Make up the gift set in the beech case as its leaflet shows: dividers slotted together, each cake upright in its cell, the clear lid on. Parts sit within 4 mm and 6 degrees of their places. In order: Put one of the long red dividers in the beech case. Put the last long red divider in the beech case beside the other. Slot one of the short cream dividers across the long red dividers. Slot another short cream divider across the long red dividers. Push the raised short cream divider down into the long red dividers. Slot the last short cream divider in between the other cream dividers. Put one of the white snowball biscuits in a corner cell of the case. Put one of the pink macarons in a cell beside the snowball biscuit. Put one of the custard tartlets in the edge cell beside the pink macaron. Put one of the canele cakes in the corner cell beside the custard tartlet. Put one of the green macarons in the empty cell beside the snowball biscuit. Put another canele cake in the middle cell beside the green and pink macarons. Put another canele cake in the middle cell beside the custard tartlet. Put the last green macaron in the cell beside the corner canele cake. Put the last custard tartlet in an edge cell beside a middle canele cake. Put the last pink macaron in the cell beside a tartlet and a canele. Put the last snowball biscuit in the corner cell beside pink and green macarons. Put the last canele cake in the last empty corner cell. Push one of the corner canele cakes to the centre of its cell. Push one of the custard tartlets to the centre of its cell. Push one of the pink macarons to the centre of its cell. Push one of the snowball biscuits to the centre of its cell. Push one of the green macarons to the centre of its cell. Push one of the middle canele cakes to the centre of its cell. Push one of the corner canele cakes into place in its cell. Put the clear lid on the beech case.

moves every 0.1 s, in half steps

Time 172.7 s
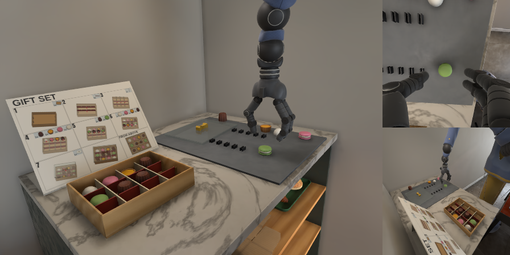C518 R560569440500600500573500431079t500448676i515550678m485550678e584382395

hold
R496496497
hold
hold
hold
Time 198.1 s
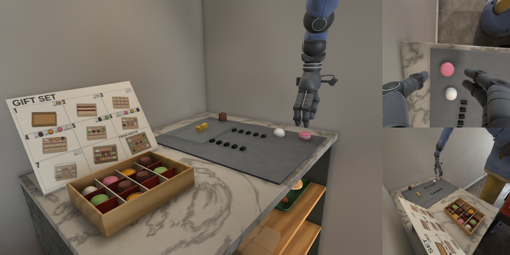C518 R608568471500600500431500427079t500448677i515550678m485550678e592392401

hold
hold
hold
R496496497
hold
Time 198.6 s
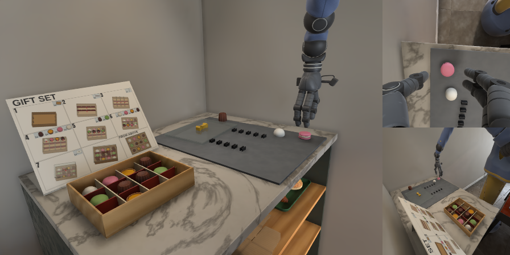C518 R608569471500600500431500427079t500448677i515550678m485550678e592392401

hold
hold
R496508497t500508500i500492500m500492500
R496520497t500512500i500488500m500488500
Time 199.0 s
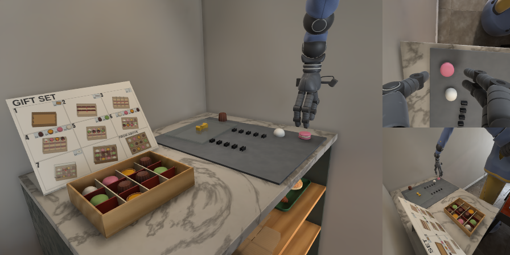C518 R607570470500600500431500427073t500451677i515547678m485547678e592392401

R495528498t500512500i500488500m500488500
R497532499t500502500i500498500m500498500
R496538497t500505499i500496499m500496499
R496542497t500501500i500499500m500499500
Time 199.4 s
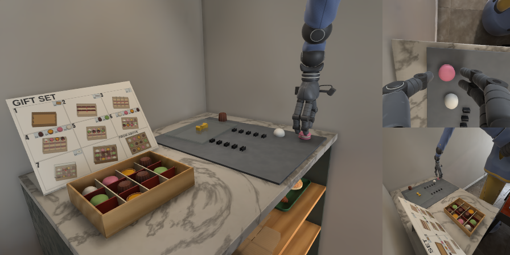C518 R607578471500600500431500427057t500460676i515540678m485539678e593398405

R497538499t500505499i500496499m500496499
R499530498t500501500i500498500m500498500
R500516496t500502500
R498502496t500499500i500501500m500501500
